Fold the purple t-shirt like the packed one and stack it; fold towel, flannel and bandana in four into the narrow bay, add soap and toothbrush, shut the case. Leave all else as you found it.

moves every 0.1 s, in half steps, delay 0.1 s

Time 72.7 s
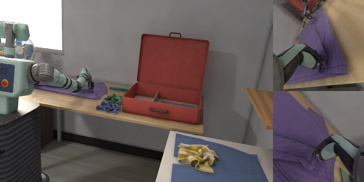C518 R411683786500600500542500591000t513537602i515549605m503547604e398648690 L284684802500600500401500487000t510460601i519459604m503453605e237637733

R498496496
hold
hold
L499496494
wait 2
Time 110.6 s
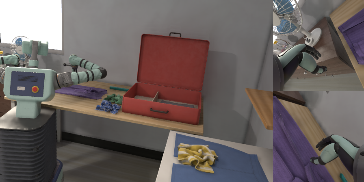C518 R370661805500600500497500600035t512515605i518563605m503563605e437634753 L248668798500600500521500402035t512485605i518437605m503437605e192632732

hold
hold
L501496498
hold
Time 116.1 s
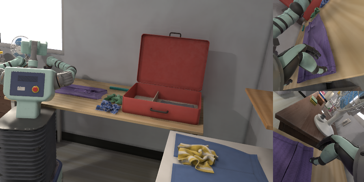C518 R291678838500600500417500556039t513514605i518565605m503565605e370643782 L280678794500600500400500492039t513487605i518435605m503435605e205656749

R502526491500494500500 L504528493500506500500
R502520494 L502520494
R501512496 L503512497
R501508496 L501508498
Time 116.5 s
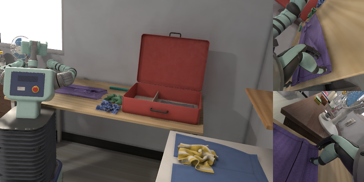C518 R291685837500600500415500553039t513514605i518565605m503565605e370647782 L280685793500600500400500495039t513487605i518435605m503435605e205660747

R503508497 L501506498
L501502498
R503500497 L501500498
hold
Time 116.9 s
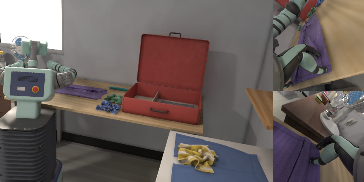C518 R291687837500600500415500553039t513514605i518565605m503565605e370649782 L280687793500600500400500495039t513487605i518435605m503435605e205661747

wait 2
R503500497
R503502497 L501500498
R503504497
R501504498t500499500 L501500498
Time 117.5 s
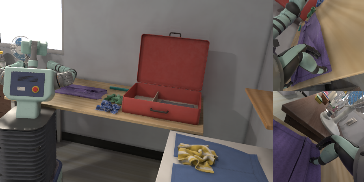C518 R291687837500600500415500553039t513514605i518566605m503565605e370649782 L280687793500600500400500495039t513487605i518435605m503435605e205661747

R501504498 Li500499500
L501502498
hold
hold
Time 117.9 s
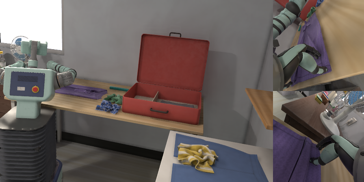C518 R291688837499600500415500553039t513514604i518565605m503565605e370649782 L280687793500600500400500495040t513487605i518435605m503435605e205661747

R503506497t500499500
Lt500500499
R503504497
Li500499500m500499500
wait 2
Rt501503500i500498500m500499500 L503500500t500496500i500502500m500501500
R504504498t501512498i500492499m500496499 Lt501486499i500508499m500504500
R505504497t502522495i500486498m500493498 L504500498t502477495i500515497m500507499
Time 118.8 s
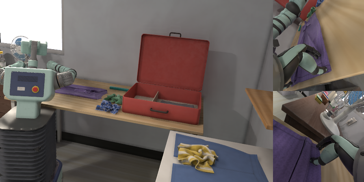C518 R291688837499600500415500553038t512514604i517565605m503565605e370649782 L280687793500600500400500495038t513486604i518436605m503435605e205662747

R507504495t503529491i500481495m500490497 L506500499t502472491i499519495m500510498
Rt502524492i500483496m500490498 Lt502478492i499516496m500511498
R505502497t502514495m500492499 L504500498t501488496
R505502497t501509497i499491498m500494500 L504500498t501492498m500505500
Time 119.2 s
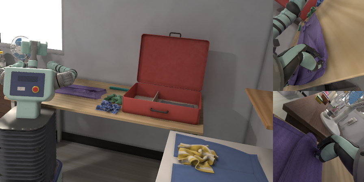C518 R292688837499600500415500553003t514537599i518551603m503554603e371650782 L281688793500600500400500495004t514464600i517449603m503445603e206662747

R507504495t501505499i499492498 L504502498t501494498i500507498
Rm500496500 L504502498t501493498i500508498m500504500
R505504497t501503500i500494499 L506502499t500496499i500506499
R507506495t501506498i500492498m500496499 L506502499t501489496i500511497m501506499
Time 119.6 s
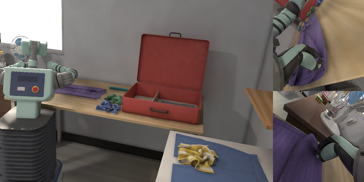C518 R292688836499600500415499553001t513537600i517550603m503551604e372650782 L282688793500600500400500495003t514465601i517451603m503448603e206662748

Rt501505498 L506504499
R508506496t502513494i500487495m501494498 L506504499t502482492i500513495m501507498
Rt502515493i499486495m501493498 L506502499t502481491i499514494
R507506498t502516492i499485494m501493497 L507502498t502480491m500507498
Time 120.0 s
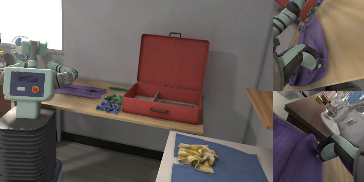C518 R293688836499600500415499553000t514537601i518550604m503550604e373650782 L282688793500600500400500495002t514466602i518452604m504450603e207662748

R508506496500498497500t502517492m500492497 Li499515494
Ri500484494 L506502499t503480490i501516493
R508508496 L507504501t503479490m500507497
Rt503518491i499483493m500492497
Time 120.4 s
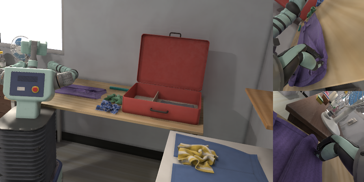C518 R294688835500600500415500552000t513538601i519549604m503548604e373650782 L283688793500600500400500495001t514465602i517452604m504451604e207662749

R505506497 L504502498i499516493m500507497
R504506498m501493497
Rt503518491i498483493m501493497
Lt502478489i498517492m500508497
L503504500
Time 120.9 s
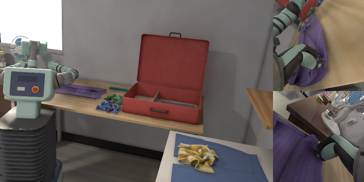C518 R294688835500600500415500552000t512538601i518549604m504547604e374650782 L283687793500600500400500495001t514465602i519452605m503451604e207662749

Rt504519490i499482492m500492497
hold
Rt504520490
R504504498 L503502500
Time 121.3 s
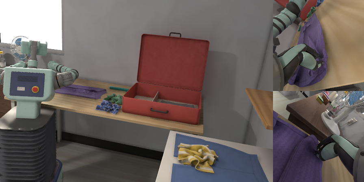C518 R294688835500600500415500552000t513538601i519548605m503546604e374650782 L283687793500600500400500495001t513465602i516452604m503452604e207662749

R510498498 L507494498
R515488497m501492496 L513486497
R517480496t504520489i497482492 L517480496
R516476493 L516476493
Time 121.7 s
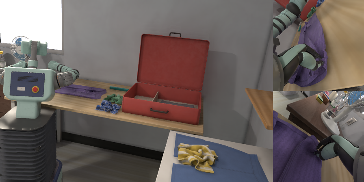C518 R296686835500600500415500552000t513538602i520548605m503546604e376650782 L285686793499600500400499495001t513465602i516452605m503452604e208661750

R516474493 L516474493
R515476494 L515476494
R515478494t504521489 L515478494
R514478496i499482491 L515480494
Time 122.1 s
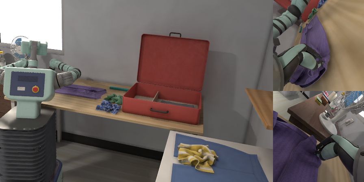C518 R299682834501600500415500552000t512538602i518548605m502545604e379647782 L288681792499600500400499495001t513465602i516452605m503452604e209658752

R510484498 L508486496
Ri499481491 L503494497
Rm502492496
hold
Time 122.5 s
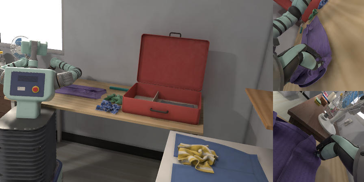C518 R300679834500600500415500552000t511539602i517548605m502545604e381646782 L290679792500600500400500495001t513465602i516452605m503452604e210657753

hold
R503498497
hold
R504496498 L504496498
R518482500 L516482490
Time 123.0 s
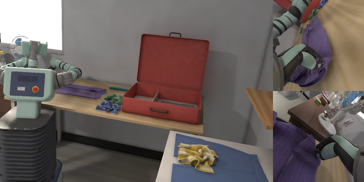C518 R300679834501600500415500552000t512539602i518548605m504546605e381646782 L290679792500600500400500495001t513465602i516452605m503452604e210657753

R536466501 L528468482
R543460502 L535460477
R543460502 L536460475
R540462502 L533462478
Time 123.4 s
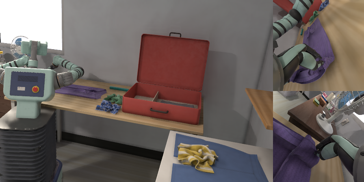C518 R307673835500600500415500552000t512539602i518548605m504546605e386643782 L295673788499600500400499495001t513465602i516452605m503452604e212653756

R540462502 L533462478
R541460503 L533462478
R543460502 L533460478
R541460498 L535460480
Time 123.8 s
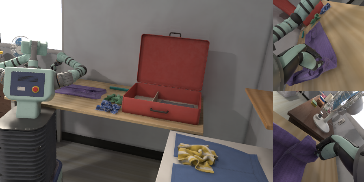C518 R316665836500600500415500552000t512539602i518548605m504546605e392640781 L303665784499600500400499495001t513465602i516452605m503452604e216648760

R539458493 L537460481
R539460493 L537460484
R541460495 L537460484
R539460493 L537460484
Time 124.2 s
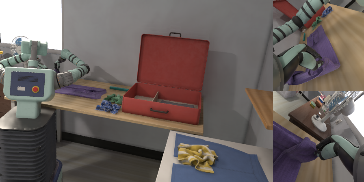C518 R325656835500600500415500552000t512539602i518548605m504546605e398636780 L311656780499600500400499495001t513465602i516452605m503452604e222641765

R539460493 L535460482
R539460493 L535460482
R539460493 L535460482
R539460493 L535460482
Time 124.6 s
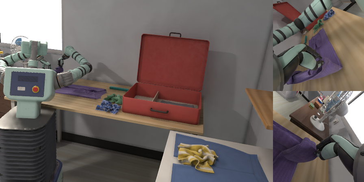C518 R334648834500600500415500552000t512539602i518548605m504546605e404632778 L319648777499600500400499495001t513465602i516452605m503452604e229634768

R539460493 L537462484
R536460494 L537462484
R535462495 L532462483e536482509
R522476495 L519476490e523494506
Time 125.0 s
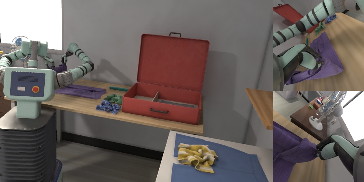C518 R343640833500600500415500552000t512539602i518547605m504546605e408628775 L327640774499600500400499495001t513465602i516452605m503452604e237626771

R505490497 L504492495
hold
hold
hold
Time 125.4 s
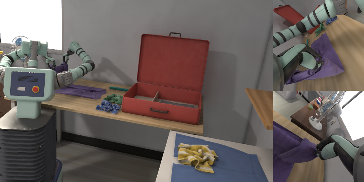C518 R344638833500600500415500552000t512539602i519547605m504546605e409626774 L328638773499600500400499495001t513465602i516452605m503452604e240625771

hold
B499496500
B495486500
B491473500
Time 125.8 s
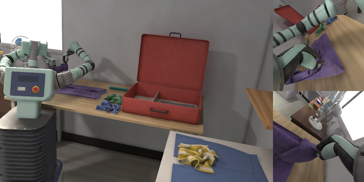C518 R345638833501600500415501552000t512539602i519547605m504546605e410626774 L329638773500600500400500495001t513465602i516452605m503452604e241625771

B487460500
B484451500
B483447500
B483447500
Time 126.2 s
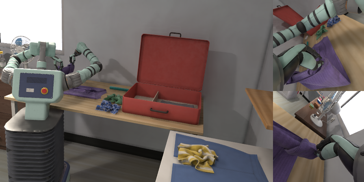C518 R365638828500600500415500552000t512539602i519547605m504546605e427626770 L349638768499600500400499495001t513465602i516452605m503452604e257625767

L496498499 B484452500
B487462499
B492474499
B496488500
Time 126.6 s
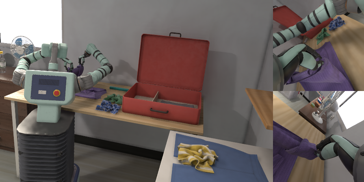C518 R385638823500600500415500552000t512539602i519547605m504546605e447626764 L370638763499600500400499495001t513465602i516452605m503452604e278625761

hold
hold
hold
hold
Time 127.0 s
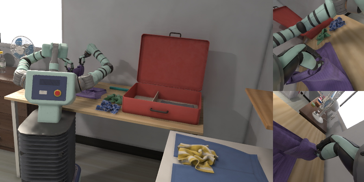C518 R385638823501600500415501552000t512539602i519547605m504546605e450626764 L369638763500600500400500495001t513465602i516452605m503452604e281625760

hold
hold
hold
hold
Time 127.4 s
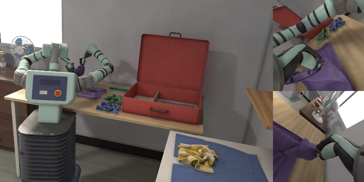C518 R386638822500600500415500552000t512539602i519547605m504546605e451626764 L370638762499600500400499495001t513465602i516452605m503452604e281625761

hold
hold
hold
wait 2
R516510493 L516510493
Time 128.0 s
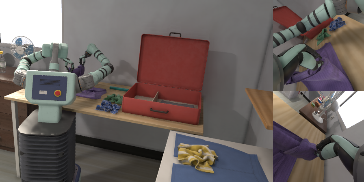C518 R386638822500600500415500552000t512538602i519547605m504546605e451626764 L370638762499600500400499495001t513465602i516452605m503452604e281625761

R534524487 L534524487
R544530487 L543530486
R543530489 L543530486
R541530488 L541530488
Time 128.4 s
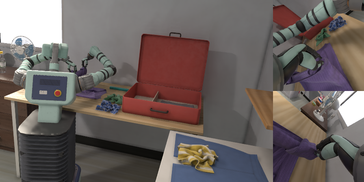C518 R393644820500600500415500552000t512538602i519547605m504546605e457629761 L377644761499600500400499495001t513465602i516452605m503452604e286627762

R540528486 L540530486
R540528486 L540530486
R540530486 L540530486
R541528488 L540530486
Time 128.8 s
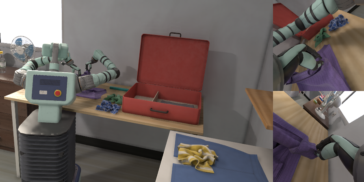C518 R402651818500600500415500552000t512538602i519547605m504546605e465633756 L386651758499600500400499495001t513465602i516452605m503452604e294630764

R541528488 L538530485
R539530488 L538530485
R539530488 L540530486
R535526490 L534528487
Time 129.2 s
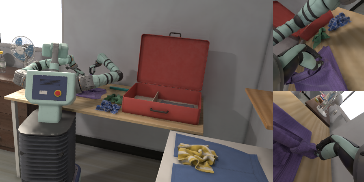C518 R411658816500600500415500552000t512538602i519547605m504546605e472637750 L395658756499600500400499495001t513465602i516452605m503452604e302633765

R529524490 L529524490
R525524489 L525524492
R525524489 L525524489
R526522490 L526524490e525530498
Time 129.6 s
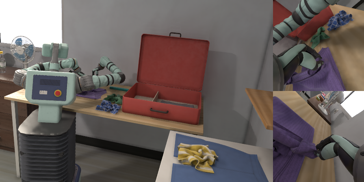C518 R418664814500600500415500552000t512538602i519547605m504546605e476639745 L402664754499600500400499495001t513465602i516452605m503452604e308637765

R526522490 L526526490
R526524490 L526524490
R525524492 L525524489
R525522492 L525524489
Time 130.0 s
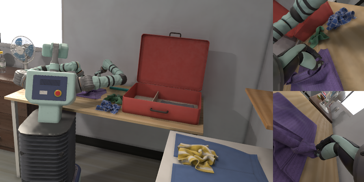C518 R424670812500600500415500552000t512538602i519547605m504546605e480641741 L408670753499600500400499495001t513465602i516452605m503452604e314642764

R523520491 L523522491
R514512493 L514512493
L504502495
hold
